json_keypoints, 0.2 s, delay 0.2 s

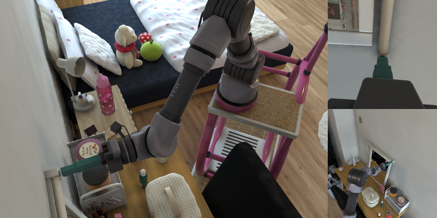R 946 -398 1311, 71 -70 0, 0 0 100, 0. Camera 1199 -31 1978, -61 -25 -75, -39 92 1
{"arm": {"points": [860.4, -313.2, 1311.6, 945.7, -397.5, 1301.2, 945.7, -397.6, 1321.2]}}

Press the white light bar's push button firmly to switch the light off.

{"arm": {"points": [802.8, -257.8, 1311.8, 888.6, -341.5, 1271.9, 888.9, -341.6, 1350.6]}}
